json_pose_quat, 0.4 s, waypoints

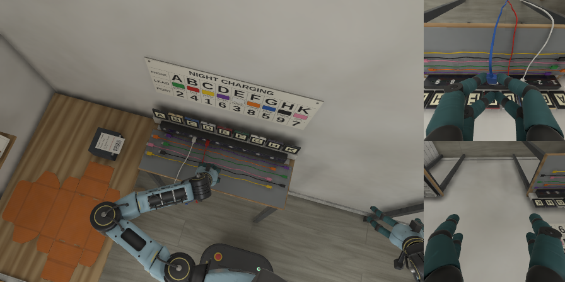R 391 -349 1229, 57 0 -82, 0 100 0, 112, tips 19 -66 131, 19 66 131, -19 66 131, -19 -66 131. L 446 254 994, 50 1 -86, 0 100 1, 11, tips 19 10 130, 19 -18 132, -19 -5 130, -19 7 130. Base. Camera 150 156 2227, 32 9 -94, 27 -96 0
{"right": {"position": [0.391, -0.349, 1.229], "rotation": [0.299, 0.001, 0.954, 0.000], "gripper": 0.112, "thumb": [0.019, -0.066, 0.131], "index": [0.019, 0.066, 0.131], "middle": [-0.019, 0.066, 0.131], "ring": [-0.019, -0.066, 0.131]}, "left": {"position": [0.446, 0.254, 0.994], "rotation": [0.261, 0.000, 0.965, 0.003], "gripper": 0.011, "thumb": [0.019, 0.010, 0.130], "index": [0.019, -0.018, 0.132], "middle": [-0.019, -0.005, 0.130], "ring": [-0.019, 0.007, 0.130]}, "base": [0.000, 0.000, 0.000]}

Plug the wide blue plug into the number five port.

{"right": {"rotation": [0.299, 0.000, 0.954, 0.000]}, "left": {"position": [0.522, 0.245, 0.937], "rotation": [0.402, -0.002, 0.915, 0.003], "gripper": 0.000, "thumb": [0.019, 0.004, 0.128], "index": [0.018, -0.009, 0.129], "middle": [-0.019, 0.002, 0.127], "ring": [-0.019, -0.001, 0.126]}}
